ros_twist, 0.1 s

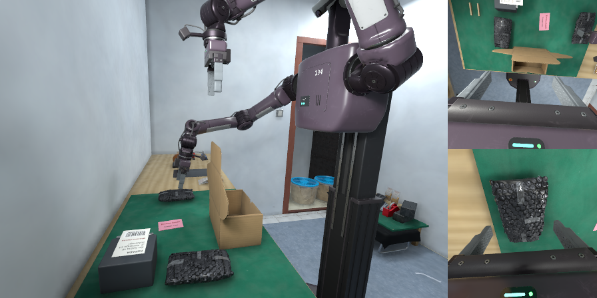R 614 -302 95, 22 2 -97, -8 100 0, 110. L 508 58 507, 0 0 -100, 0 -100 0, 110. Base. Camera 610 672 442, -21 -96 -18, -98 21 3

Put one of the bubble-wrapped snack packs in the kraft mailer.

right_twist: {linear: {x: 0.023, y: -0.001, z: -0.061}, angular: {x: 0.00, y: 0.00, z: 0.00}}
right_gripper: {position: 0.110}
left_twist: {linear: {x: 0.000, y: 0.000, z: 0.000}, angular: {x: 0.00, y: 0.00, z: 0.00}}
left_gripper: {position: 0.110}
cmd_vel: {linear: {x: 0.000, y: 0.000}, angular: {z: 0.00}}
